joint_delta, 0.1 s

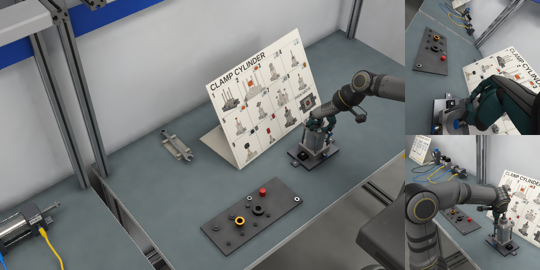R joints 27 -6 30 118 39 44 -64, 434 108 138, 0 0 -100, 71 70 0, 3, tips 14 27 90, 16 48 92, 6 37 60. Torso joints 511. Base. Camera -191 990 1220, 56 -40 -72, -61 -79 -3

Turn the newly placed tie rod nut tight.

R500500500501501499500503t502497499i499504499m500500499 B500500500
